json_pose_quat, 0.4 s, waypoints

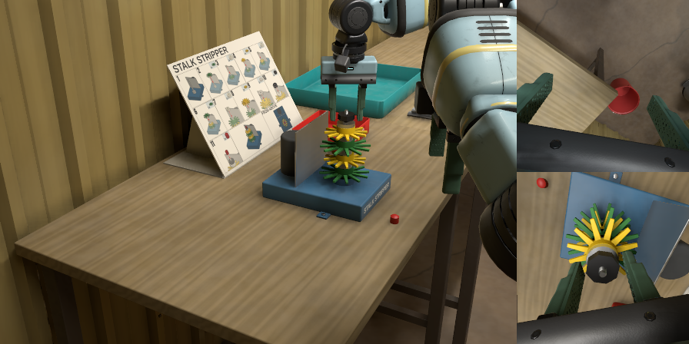R 549 -390 198, 0 -1 -100, 100 6 0, 45. L 428 57 287, 0 0 -100, 0 100 0, 110. Base. Camera 586 820 629, 11 -90 -42, -99 -12 -2
{"right": {"position": [0.549, -0.390, 0.198], "rotation": [0.002, 0.686, 0.727, -0.002], "gripper": 0.045}, "left": {"position": [0.428, 0.057, 0.287], "rotation": [0.000, 0.000, 1.000, 0.000], "gripper": 0.110}, "base": [0.000, 0.000, 0.000]}

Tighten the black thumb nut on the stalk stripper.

{"right": {"position": [0.549, -0.389, 0.197], "rotation": [0.001, 0.269, 0.963, -0.003]}, "base": [0.001, 0.000, 0.001]}
